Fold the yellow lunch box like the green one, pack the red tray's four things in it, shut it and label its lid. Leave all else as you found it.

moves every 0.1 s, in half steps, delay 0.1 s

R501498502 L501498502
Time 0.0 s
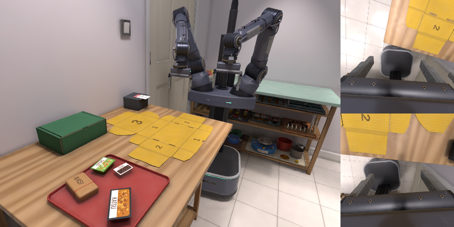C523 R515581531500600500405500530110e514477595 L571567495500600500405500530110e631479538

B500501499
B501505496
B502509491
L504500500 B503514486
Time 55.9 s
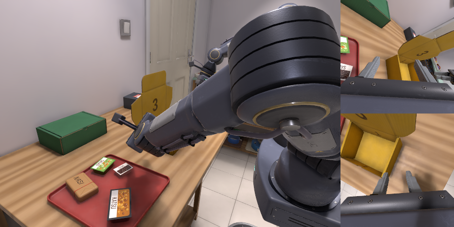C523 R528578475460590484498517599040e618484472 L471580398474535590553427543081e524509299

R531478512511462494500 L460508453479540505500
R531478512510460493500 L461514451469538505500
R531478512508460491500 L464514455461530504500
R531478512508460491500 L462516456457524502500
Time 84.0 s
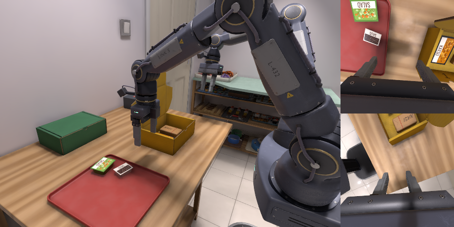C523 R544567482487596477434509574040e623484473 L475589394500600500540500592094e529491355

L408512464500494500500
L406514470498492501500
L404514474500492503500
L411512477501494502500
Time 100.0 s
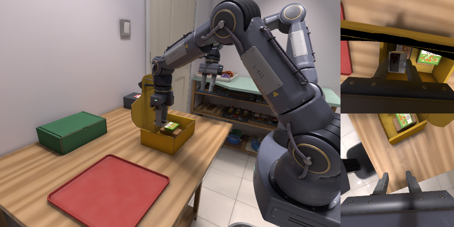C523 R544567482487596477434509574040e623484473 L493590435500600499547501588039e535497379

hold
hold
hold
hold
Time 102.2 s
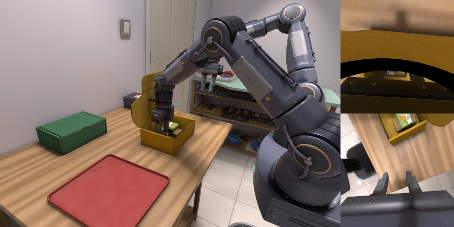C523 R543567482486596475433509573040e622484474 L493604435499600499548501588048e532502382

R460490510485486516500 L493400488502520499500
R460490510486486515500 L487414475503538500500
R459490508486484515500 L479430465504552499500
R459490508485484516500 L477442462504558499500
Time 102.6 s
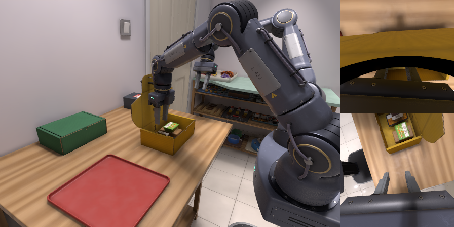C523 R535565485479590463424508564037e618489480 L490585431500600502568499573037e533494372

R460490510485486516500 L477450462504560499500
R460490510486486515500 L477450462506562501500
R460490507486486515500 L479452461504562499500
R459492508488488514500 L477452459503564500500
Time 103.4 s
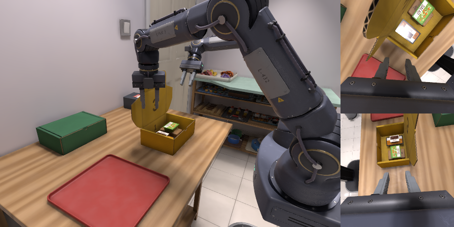C523 R516563489471578444413504549037e604505491 L480565416504600507600497491037e529491354

R459502505 L468456474504562499500
R458504507 L454460489504558499500
R459504505 L439482522503538500500
R461504504 L433500547500518500500
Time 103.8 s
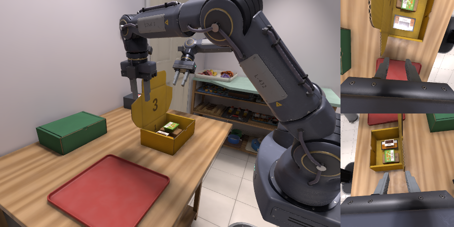C523 R508563491471576442413503549037e595511491 L470557414507599508589497454037e523496355

R475502503 L455508541500506500500
R493500500 L486504515
L502496499
hold
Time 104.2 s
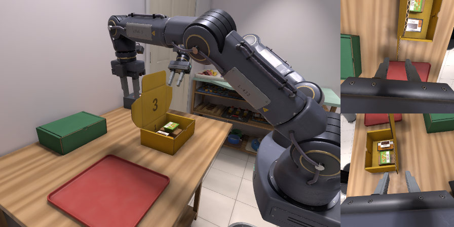C523 R504564491471577443413503549037e592513491 L465558419508599508588497452037e519504363

R502500499500498500500
hold
hold
hold
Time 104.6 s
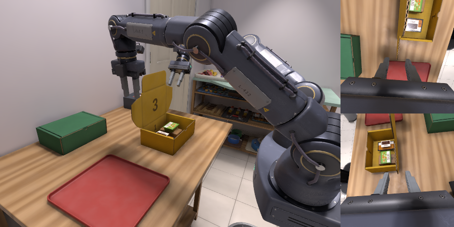C523 R504564491471577442412503548037e592514491 L464559419508599508588497452037e519504363

hold
R500496497
L504498499
hold
R503498498
hold
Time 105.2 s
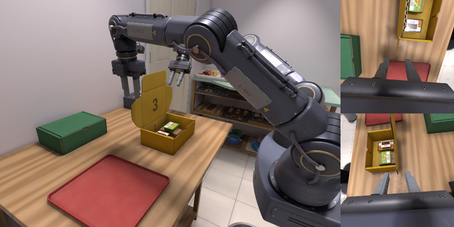C523 R504564491471577442412503548037e592514490 L465558420508599508588497452037e519503363

hold
R494518485 L504524499
R487538470 L506550501
R483548460 L507562502
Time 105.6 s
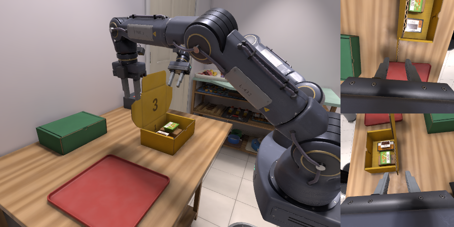C523 R503568488471576442412503548037e591514491 L465564420508599508588497452037e519504362

R484542465 L507556502
R491526477 L506536501
L502512499
hold
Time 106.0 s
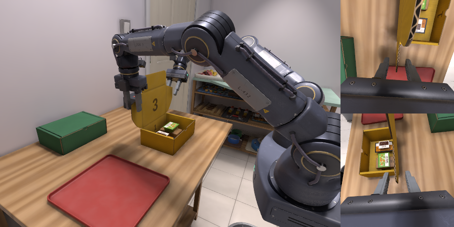C523 R500574484471577442412503548037e590515490 L466572420508599508588497452037e518505362

R503498498500500500463 L502498499500500500462
hold
hold
hold
hold
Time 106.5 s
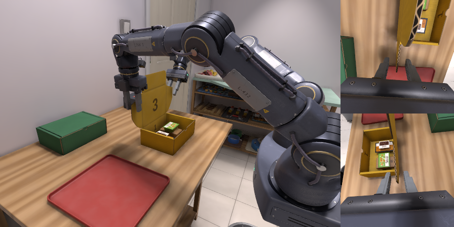C523 R500574484472577442412503548015e590515490 L466572421508599508588497452034e518505362

hold
hold
hold
hold
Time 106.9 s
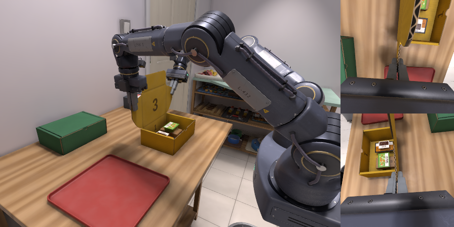C523 R500574484471577442412503548002e590515490 L466572421508599508588497452002e518505362

hold
R510498493504514505500 L512498493504484505500
R518498487506530511500 L522498489506470511500
R525498484507536512500 L529500486507464512500
R522500483506536511500 L526500488508466511500
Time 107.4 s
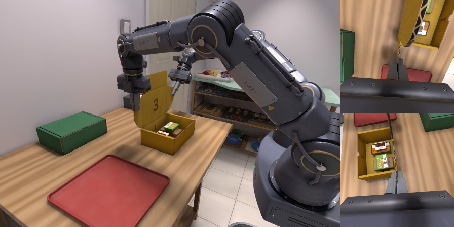C523 R503574482458576451422496562002e601506490 L469572419500599512595504468002e523497356

R518500484504536512500 L526502491508464511500
R520502483504536512500 L526502491509464508500
R517502482503536510500 L525502494508464507500
R514502482500536510500 L524502495509462506500
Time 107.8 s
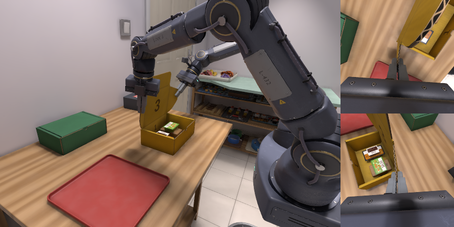C523 R507574479440572466441489580002e612497487 L474572417490598516599511494002e529490351

R512502483499536508500 L523502498508462504500
R511500484498536507500 L522502499508462504500
R510502483498536507500 L520502500508464501500
R509502481498536507500 L520504500508464501500
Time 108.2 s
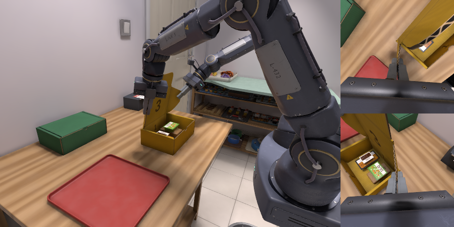C523 R509575476429568483466487593002e616491482 L478573417483597518597513522002e535485350

R509502481498536507500 L521504502508464501500
R506502481496536508500 L521504502510464503500
R504502482497536510500 L521504505510464503500e528486514
R504502482497536510500 L521504505511464502500e528488517
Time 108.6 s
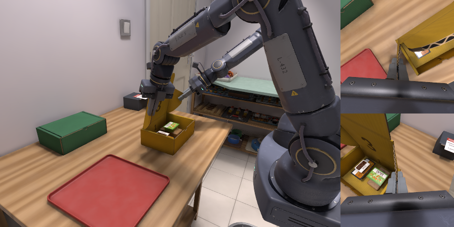C523 R511576472422563502493488599002e614486475 L483574418476595519587512548002e540482352

R501502482496534508500 L519504506510464500500
R501502482494536509500 L518504507510464500500
R501502482494536509500 L518504507511464502500
R500502483496536511500 L519504509511464502500
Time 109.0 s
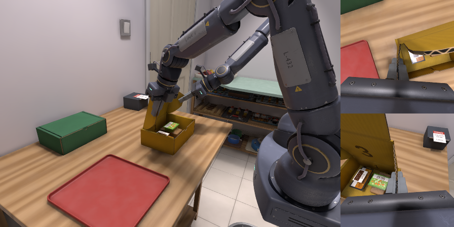C523 R511577469421558521520492598002e608484468 L486575419470594519571508570002e546480355

R500504483496534511500 L519506509514464502500
R500506483497532512500 L517508510515466504500
R501506482498532517500e446520495 L518508507518468507500
R504508482498532521500 L518512507517468510500
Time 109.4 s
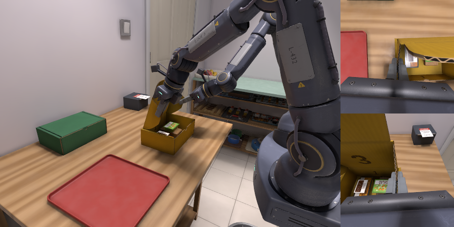C523 R511578466423551539545499590002e598486466 L489577421463590521551502586002e552478359

R508514484502526523500 L520518503521474515500
R509518486507518527500 L519524499520482520500
R513522488513508530500 L521530495519490526500
R514524492518500531500 L520534490517498530500
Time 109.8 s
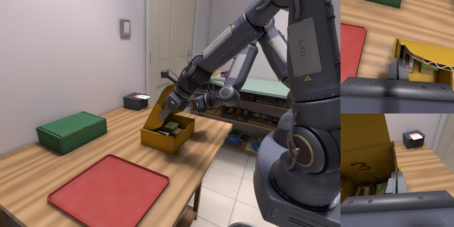C523 R513582463421533551556506583002e583496465 L493581421447580528539494592002e567477371

R515524496523494528500 L516534488511506532500
R513522498524490522500 L510528487504512529500
R509512498517492512500 L506516491502510519500
hold
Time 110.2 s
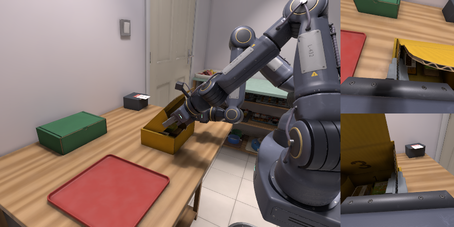C523 R516587462414513550550503586002e570508464 L495586419433566536545498589002e588491395

L500502497500500500500
hold
hold
L502500499500500500518
hold
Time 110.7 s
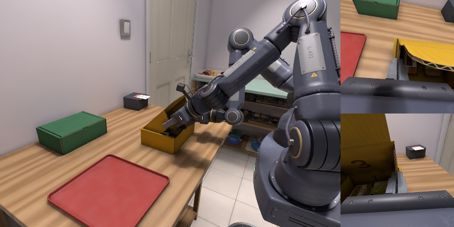C523 R516587462414512550550502586002e570508464 L495586419433565536545497589002e588491395

hold
hold
hold
hold
R502498499
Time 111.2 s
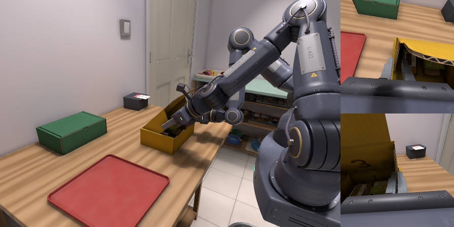C523 R516587462414513549550502586002e571508464 L495586419433566536545497589020e588491395

hold
L506494495498500501540
L527468480498504501540
L549440461496510501540
L539430441485526504540
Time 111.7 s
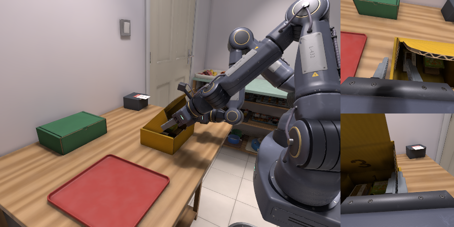C523 R516587462414513549550502587002e570508464 L499582417434566536547499588055e592484386

L514440432476540508530e472428361
L499456441476540508500e457446372
L498468457480534507500
L497474465484528505500
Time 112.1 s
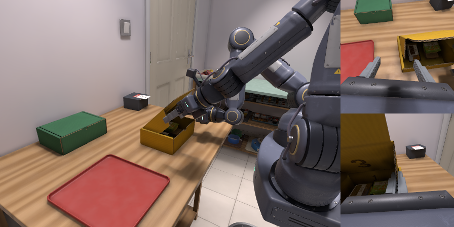C523 R516587462414513550550502586002e570508464 L502571405441569543568513572090e585472358

L496478468485526504500
L495478476486524505500
L494476485486522505500
L496476491488520504500
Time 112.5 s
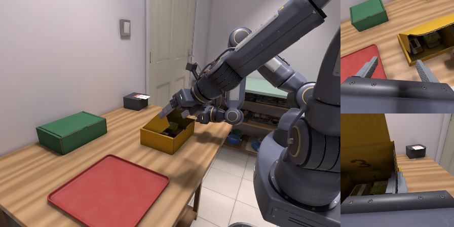C523 R516587462414513550550502586002e570508464 L501566399447572546580523556090e569472327

L498478494487520502500
L499480496487522502500
L495476506482528503500
L493474520476536505500
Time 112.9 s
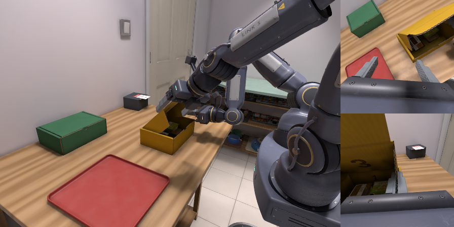C523 R516587462414513550550502586002e570508464 L499562398453575546586529541090e567474320

L489470533472542503500
L486466545468548501500e469500543
L483462558464554502500
L482462560462554503500
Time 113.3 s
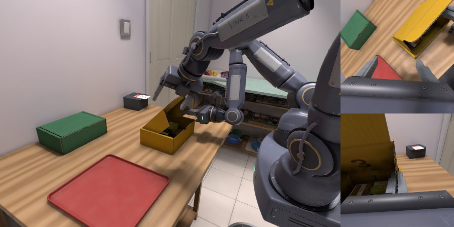C523 R516587462414513550550502586002e571508464 L496555406466584542593535505090e562473328

L484462566464554505500
L492468573467550502500
L502478586472542503500
L520494595484524502500
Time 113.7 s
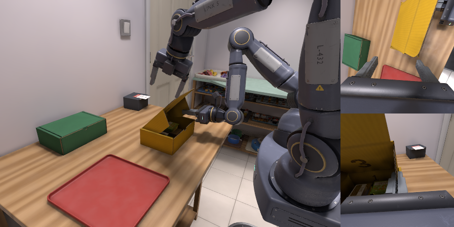C523 R516587462414513550550502586002e571508464 L493548420478593530587532462090e553476345

L535510598
L536526583
L531538562
L527550527499500496500
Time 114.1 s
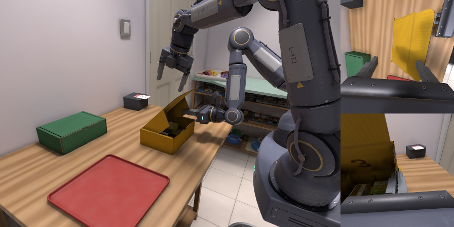C523 R516587462414513550550502586002e571508464 L500552439480594527584531454090e551479359

L526558498496500491497
L522566486493500488500
L516572488491500482477
L508572494487500475500
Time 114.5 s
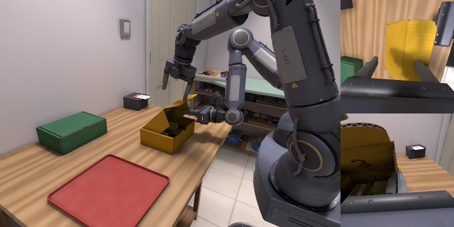C523 R516587462414512550550502586002e570509464 L504566440489597522586520453089e548481363

L505564496485500474469
L499548498490500480500
L496530498494498489485
L494518499500498500500
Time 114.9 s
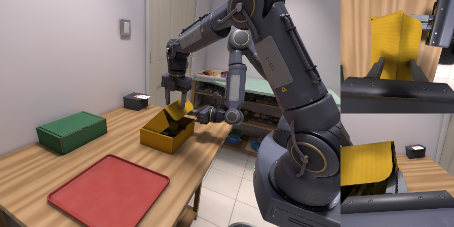C523 R516587462414513550551502586002e570508464 L505575440503599514588504452053e541487370

L494514499505500506500
L497512500506500508500
L497510500504500509500
L499508498
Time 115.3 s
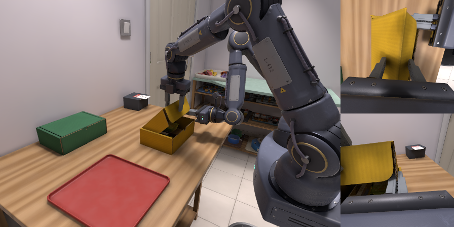C523 R516587462414513550551502586002e570508464 L504577441499599517588509453051e542487369

hold
hold
R500496497500498503516
hold
hold
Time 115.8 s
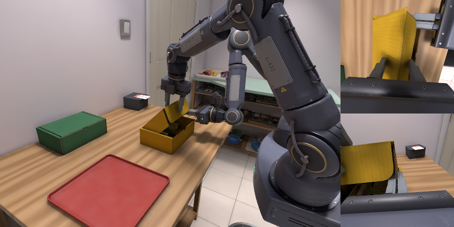C523 R516587462414513550550502586004e570508464 L504577441497598517587511452052e542486369

L500504497
R500498497500500500500
hold
R508498494
R533494481
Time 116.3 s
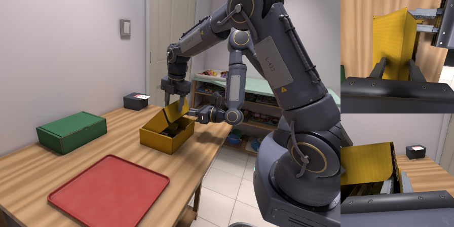C523 R516587462414512550550502586018e570508464 L504577441497598517587511452052e542486369

R556488471498500501528
R565484487487504502500
R560484518471508504500 L500506497502500503500
R552480556455512506500 L505516494507500512500
